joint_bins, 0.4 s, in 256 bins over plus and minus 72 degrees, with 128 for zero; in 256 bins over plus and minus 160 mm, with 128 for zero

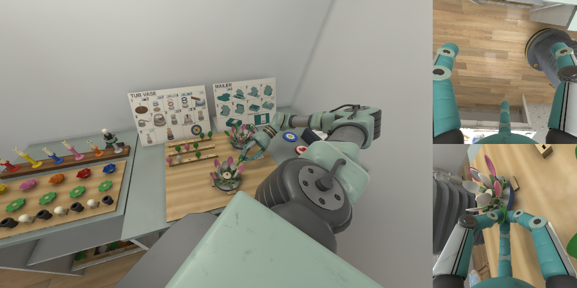R joints 102 105 -133 85 -56 85 -146, 257 -496 85, 28 77 -57, -9 -57 -82, 3, tips 0 -12 146, 7 4 145, -7 4 145. L joints 114 43 -100 74 -120 127 -105, 553 332 340, 0 0 -100, 0 -100 0, 142, tips 0 82 147, 71 -41 147, -71 -41 147. Torso joints 377. Base. Head -51 45. Camera 76 -65 615, 45 -55 -70, -77 -63 0

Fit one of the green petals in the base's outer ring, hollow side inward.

128 128 128 128 128 128 128 0 128 128 128 129 128 129 127 128 129 128 128 128 128 128 128 128 255 128 128 128 128 128 128 128 128 128 128 128 128 128 128 128
